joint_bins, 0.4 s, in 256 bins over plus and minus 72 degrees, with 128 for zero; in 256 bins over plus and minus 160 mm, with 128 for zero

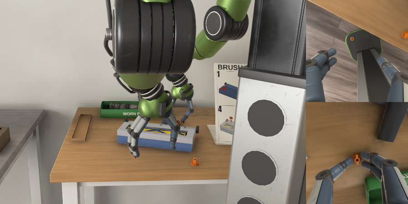R joints 17 11 55 -31 -86 -54, 436 -381 24, 5 5 -100, 71 70 7, 18, tips 0 -18 146, 12 17 147, -12 17 146. L joints -40 -28 108 39 -71 97, 198 40 111, 0 2 -100, -39 -92 -2, 92, tips 0 55 146, 12 -54 147, -12 -54 147. Torso joints 829. Base. Camera -319 632 474, 63 -72 -29, -74 -67 3

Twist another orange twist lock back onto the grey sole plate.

128 128 127 128 128 128 37 128 128 128 128 128 128 128 128 128 128 128 128 128 128 128 187 128 128 128 128 128 128 128 128 128 128 128 128 128
